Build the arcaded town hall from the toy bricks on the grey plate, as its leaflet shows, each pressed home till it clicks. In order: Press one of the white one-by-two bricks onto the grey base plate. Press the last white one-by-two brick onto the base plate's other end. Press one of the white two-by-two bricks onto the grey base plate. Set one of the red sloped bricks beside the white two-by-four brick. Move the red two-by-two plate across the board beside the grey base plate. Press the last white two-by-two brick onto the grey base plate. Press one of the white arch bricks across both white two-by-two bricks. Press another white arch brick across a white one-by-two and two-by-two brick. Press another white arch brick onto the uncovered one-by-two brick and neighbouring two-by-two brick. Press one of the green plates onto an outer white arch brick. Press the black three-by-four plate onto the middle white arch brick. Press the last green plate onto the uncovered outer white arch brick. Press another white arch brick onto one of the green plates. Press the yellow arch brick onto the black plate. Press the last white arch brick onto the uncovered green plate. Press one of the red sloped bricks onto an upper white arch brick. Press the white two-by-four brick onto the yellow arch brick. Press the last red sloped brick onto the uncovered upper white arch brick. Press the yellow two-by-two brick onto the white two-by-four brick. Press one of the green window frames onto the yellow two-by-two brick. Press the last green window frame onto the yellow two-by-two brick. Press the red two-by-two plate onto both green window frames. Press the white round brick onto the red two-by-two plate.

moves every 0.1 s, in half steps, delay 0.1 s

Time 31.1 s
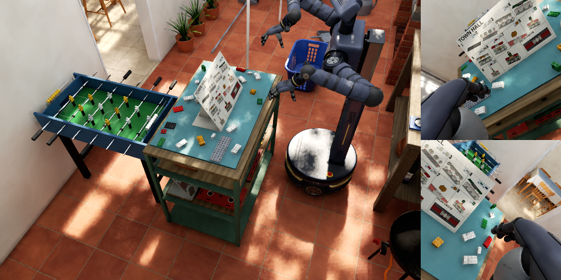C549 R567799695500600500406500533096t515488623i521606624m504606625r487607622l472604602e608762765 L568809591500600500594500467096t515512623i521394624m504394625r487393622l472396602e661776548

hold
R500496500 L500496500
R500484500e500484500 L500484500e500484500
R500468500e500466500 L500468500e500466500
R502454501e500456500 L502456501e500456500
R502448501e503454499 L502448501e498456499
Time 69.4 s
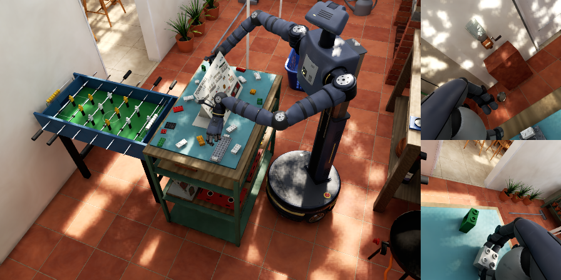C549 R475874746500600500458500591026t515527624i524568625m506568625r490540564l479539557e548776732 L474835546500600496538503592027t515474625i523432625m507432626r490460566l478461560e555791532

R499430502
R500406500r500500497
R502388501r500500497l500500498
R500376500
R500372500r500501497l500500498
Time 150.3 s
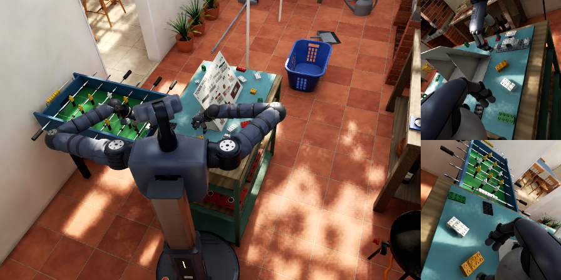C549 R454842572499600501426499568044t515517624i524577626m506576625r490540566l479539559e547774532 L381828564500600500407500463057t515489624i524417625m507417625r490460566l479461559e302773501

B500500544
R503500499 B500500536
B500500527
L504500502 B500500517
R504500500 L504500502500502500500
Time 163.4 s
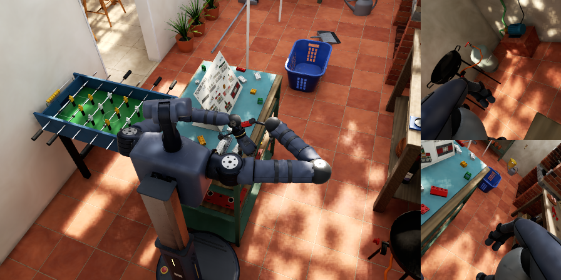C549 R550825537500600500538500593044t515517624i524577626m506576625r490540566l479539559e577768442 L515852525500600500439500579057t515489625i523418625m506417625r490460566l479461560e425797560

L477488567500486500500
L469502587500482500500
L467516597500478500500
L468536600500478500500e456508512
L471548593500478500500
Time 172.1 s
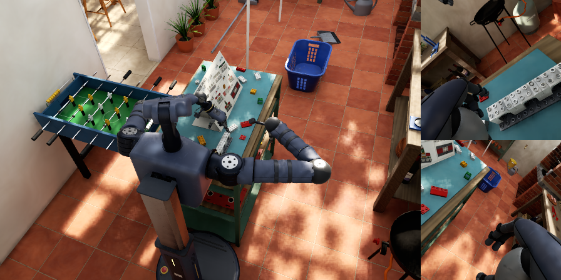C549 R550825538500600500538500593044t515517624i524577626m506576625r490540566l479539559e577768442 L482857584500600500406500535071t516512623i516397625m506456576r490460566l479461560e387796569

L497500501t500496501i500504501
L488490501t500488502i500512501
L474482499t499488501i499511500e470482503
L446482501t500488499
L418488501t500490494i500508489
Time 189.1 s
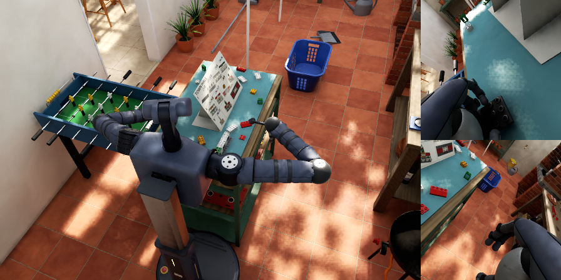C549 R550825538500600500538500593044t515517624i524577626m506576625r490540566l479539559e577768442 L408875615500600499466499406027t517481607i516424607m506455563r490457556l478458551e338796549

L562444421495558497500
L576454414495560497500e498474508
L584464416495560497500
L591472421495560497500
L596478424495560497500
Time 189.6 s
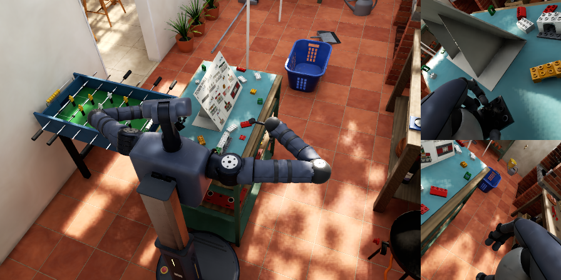C549 R550825537500600500538500593044t515517624i524577626m506576625r490540566l479539559e577768442 L426860595500600496423498436027t517481607i516424607m506455562r490457556l478458551e336789551

L601482428495560497500
L604486434496560498500e572510548
L607492442496560498500
L613494450495560497500
L615502458495560497500t499492498
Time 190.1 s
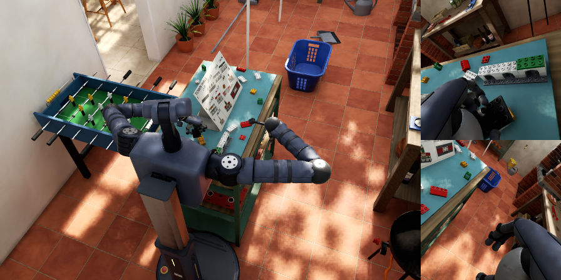C549 R550825538500600500538500593044t515517624i524577626m506576625r490540566l479539559e577768442 L453856576498600493401497488027t517481607i516424607m506455562r490457556l478458551e354792562

L614510466497558496500
L596524475497550496500
L571536485498540499500
L537540493498522499500
L510538498e520516494
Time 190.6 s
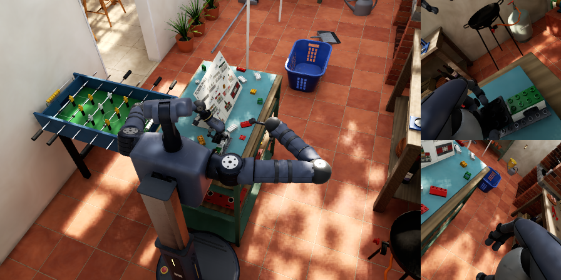C549 R550825538500600500538500593044t515517624i524577626m506576625r490540566l479539559e577768442 L481861567495599490407499537027t516481607i516424607m506455562r490457556l478458551e385800568

L497524501501500498500
hold
hold
hold
L502502501505500498500
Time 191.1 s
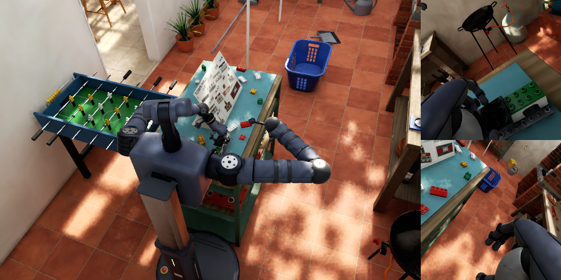C549 R550825538500600500538500593044t515517624i524577626m506576625r490540566l479539559e577768442 L482866567496599490408500540027t516481607i516424607m506455562r490457556l478458551e388802567

L503504504511500496500
L501506503
L497508501
L499508497
L499504497
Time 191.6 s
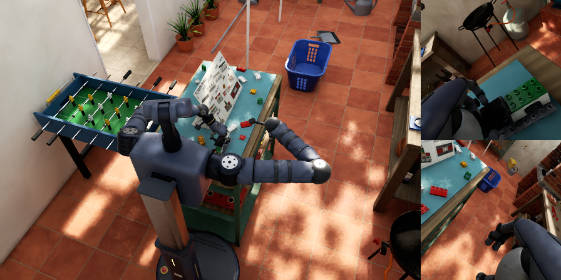C549 R550825538500600500538500593044t515517624i524577626m506576625r490540566l479539559e577768442 L482867567497600495408500540027t516481607i516424607m506455562r490457556l478458551e387802567

L499504497
L498504499
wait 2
Lt500496499i501504499
L500500500t501500500i500501500
L500498500t499502500i500498500
Lt499503501i499497501
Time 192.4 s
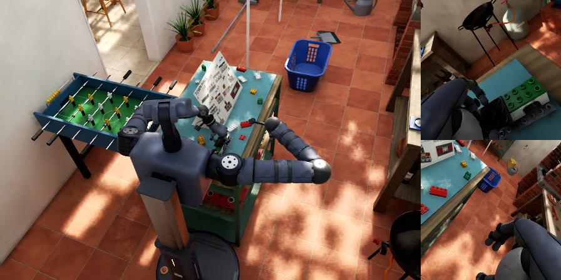C549 R550825538500600500538500593044t515517624i524577626m506576625r490540566l479539559e577768442 L482868567497600495408500540027t516482607i516424607m506455562r490457556l478458551e387803567

Lt499505503i499495503
L500496500t499505505i499496505m500501504r500502504l500501503
L500482500t500503503m500502507
L497472501i500499502m500501508r500502507l501502506
L487480505504500497500m500501507r500500504l500501503
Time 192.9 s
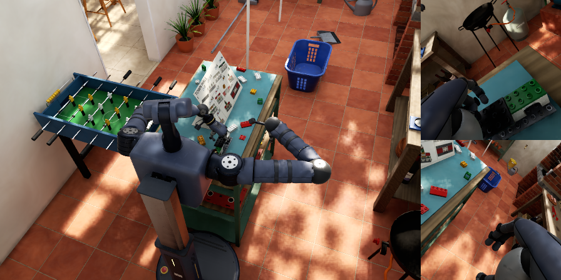C549 R550825538500600500538500593044t515517624i524577626m506576625r490540566l479539559e577768442 L482865567497600495408500540035t515488611i515419612m506456568r490459559l478459553e387802567

L478492509506500496500m500500505r500500504l500500503
L472498511506500496500l500500502
L474502512505500498500r500500502
L484512506r500500502
L495520502l501500501
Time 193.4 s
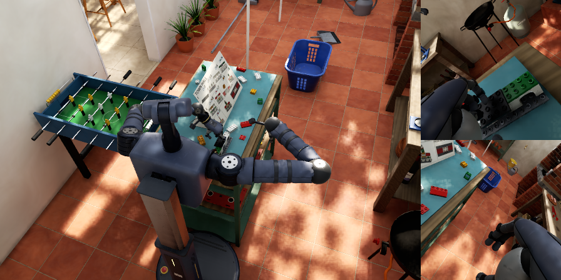C549 R550825538500600500538500593044t515517624i524577626m506576625r490540566l479539559e577768442 L476864570500600500408500540035t515487611i515419613m506457574r490459564l478460558e380801567

L500524500r500501501
L497524501r500501501e501502498
L492532503502500501500l500501501
L489538504i499497502
L489544504
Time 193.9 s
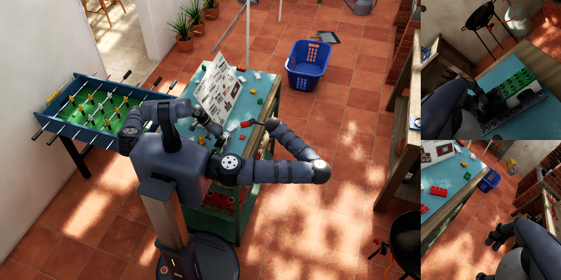C549 R550824537500600500538500593044t515517624i524577626m506576625r490540566l479539559e577768442 L477867570502600500408502540034t515487611i516420609m506457574r490460566l479461559e380802566

L487550505i499496505
L487548505i499496507
hold
Li499495509
Li498495510
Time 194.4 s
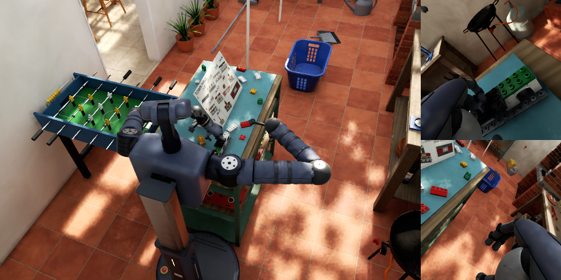C549 R550824537500600500538499593044t515517624i524577626m506576625r490540566l479539559e577768442 L477869570505600499408505540034t515488611i516420607m506457574r490460566l479461559e379804565

L487540505
L492518503
L497496501i499495508
L500486500
L502480501
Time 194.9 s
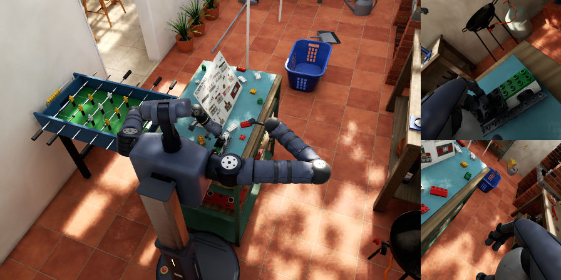C549 R550825537500600500538500593044t515517624i524577626m506576625r490540566l479539559e577768442 L476866570502600499408502540035t515487611i515419616m506457574r490460566l479461559e379802566

L503464499i500499500
L501452498i501502496
L498458499
L498472499t500501500
L499486502i500501498
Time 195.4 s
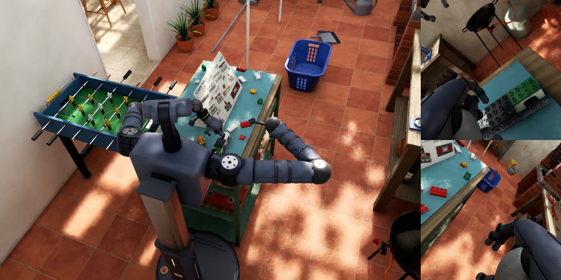C549 R550824537500600500538500593044t515517624i524577626m506576625r490540566l479539559e577768442 L476857570500600500408500540035t515487611i515418613m506457574r490460566l479461559e378798568

hold
hold
hold
hold
R498500499
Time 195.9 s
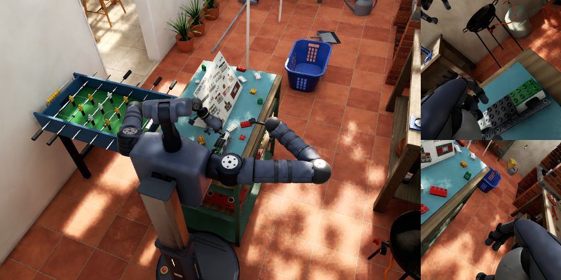C549 R550825537500600500538500593044t515517624i524577626m506576625r490540566l479539559e577768442 L476855570500600500408500540035t515488611i515419612m506457574r490460566l479461559e378797568

R496502500500500504500
R492502498501500507500
R487502498499500511500
R481500498499500515500
R479500499500502518500
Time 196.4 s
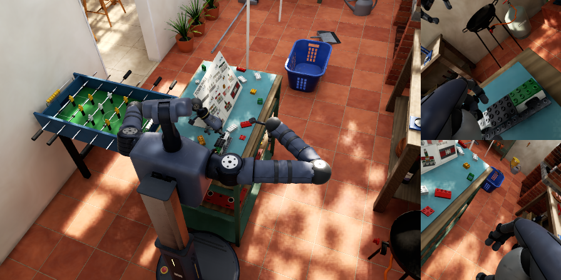C549 R547825537494600500537502593044t515517624i524577626m506576625r490540566l479539559e577768442 L476855570500600500408500540035t515488611i515419612m506457574r490460566l479461559e378797568

R475500497501502521500
R472498498501502525500
R469496496501502529500
R466492497502504532500
R462486500503506535500
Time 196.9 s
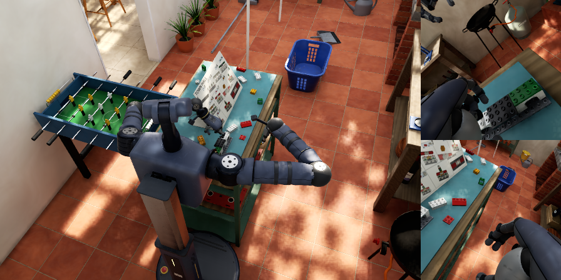C549 R539824537471596502538510592044t515517624i524577626m506576625r490540566l479539559e576769439 L476856570500600500408500540035t515488611i515419612m506457574r490460566l479461559e378797568

R462480502503508539500
R463474504504508544500 L500500500
R464468505505510545500
R466460506506512547500
R471452510507514550500
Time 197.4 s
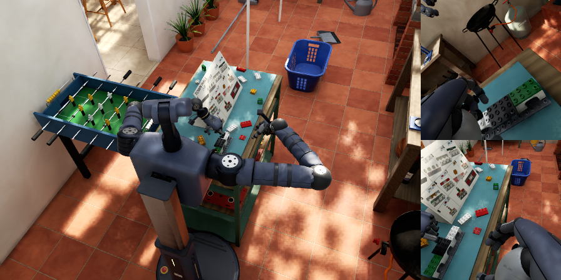C549 R527816538437577509539522589044t515517624i524577626m506576625r490540566l479539559e576769436 L476856570500600500408500540035t515488611i515419612m506457574r490460566l479461559e378797568

R478444514508518553500
R484438515509520555500
R492434516509522555500
R503432517509524555500
R511430519509524555500
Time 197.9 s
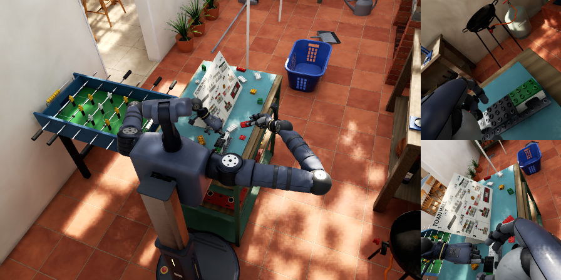C549 R522798543411535529541535584044t515517624i524577626m506576625r490540566l479539559e575769431 L476856570500600500408500540035t515488611i515419612m506457574r490460566l479461559e378797568

R518430518506526556500
R524434516505526555500
R527438513505524554500
R530446512502524552500
R531454510500524551500
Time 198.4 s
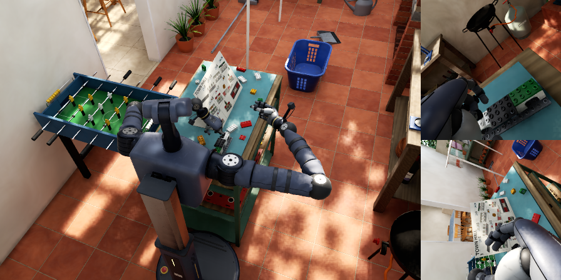C549 R528778548415486551538551577044t515517624i524577626m506576625r490540566l479539559e573769426 L476856570500600500408500540035t515488611i515419612m506457574r490460566l479461559e378797568

R531462508498522550500
R532470507495522548500
R532478507491522547500
R531488506489520546500
R529498505487518545500
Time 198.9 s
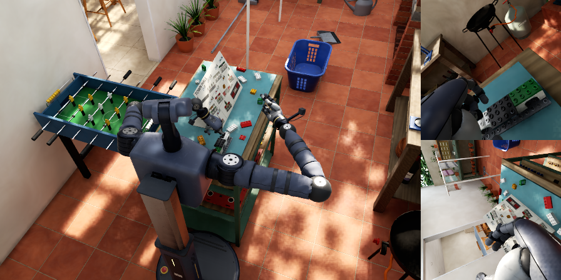C549 R539769551442456569526570567044t515517624i524577626m506576625r490540566l479539559e573769423 L476856570500600500408500540035t515488611i515419612m506457574r490460566l479461559e378797568

R528506502484518543500
R527514499480518542500
R523524498476518542500
R520530496473516543500
R516536494472516544500
